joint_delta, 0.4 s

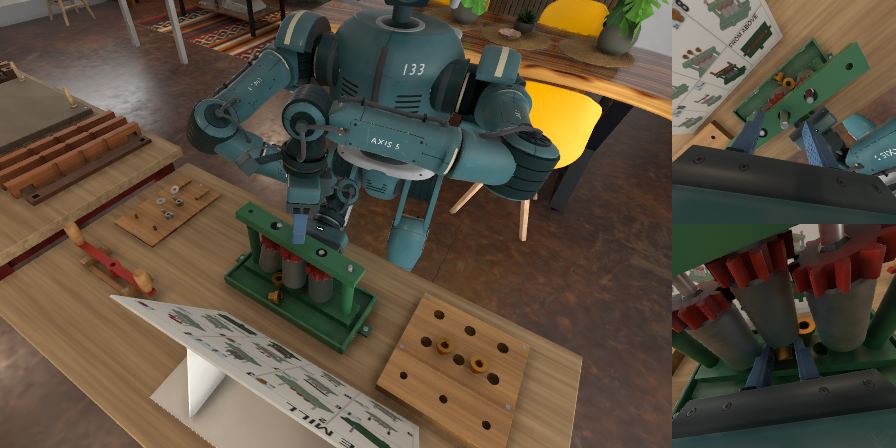R joints 85 8 -126 117 13 -101 -50, 448 -34 850, 90 -7 -42, -8 -100 0, 28. L joints 98 11 -83 88 94 -94 14, 454 -29 1017, 7 -7 -99, -89 -46 -3, 54. Torso joints 358. Base. Camera 846 181 1475, -66 -24 -72, -38 92 5

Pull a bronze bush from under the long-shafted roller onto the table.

R500500500502501498500472 L488506511505496499324500 B500500500
